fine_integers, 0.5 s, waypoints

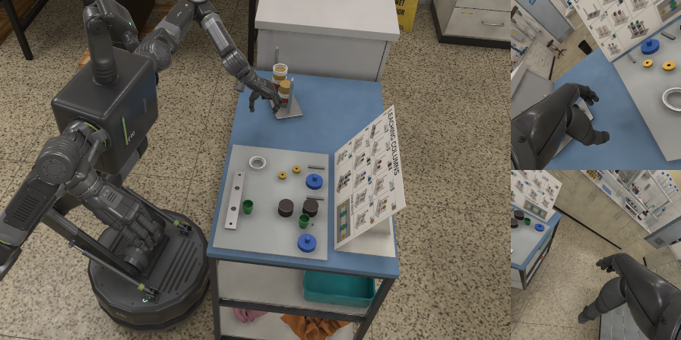R 301 -399 427, 0 0 -100, 100 0 0, 96, tips 15 -12 123, 21 106 124, 4 106 125, -13 107 122, -28 104 102. L 362 380 133, 1 0 -100, -94 -33 0, 65, tips 15 -7 125, 24 -87 126, 6 -87 125, -10 -40 66, -21 -39 59. Base. Camera 708 -855 1283, -18 63 -76, 95 32 3
30068,-39948,42710,22208,22195,-43,9600,1496,-1205,12306,2112,10566,12424,395,10633,12532,-1254,10669,12163,-2815,10436,10223,36249,38037,13280,-25630,18122,-70,6545,1452,-660,12488,2356,-8720,12557,616,-8690,12515,-966,-4013,6615,-2134,-3949,5908,0,0,0

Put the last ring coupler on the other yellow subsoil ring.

30186,-40020,42653,22211,22196,-46,9600,1492,-1200,12307,2112,10562,12425,393,10631,12533,-1256,10665,12164,-2816,10434,10224,39797,22012,7040,-24147,20041,-13,6905,1462,-430,12480,2354,-8904,12549,612,-8785,12511,-968,-4018,6640,-2116,-3949,5912,-7,-6,-1
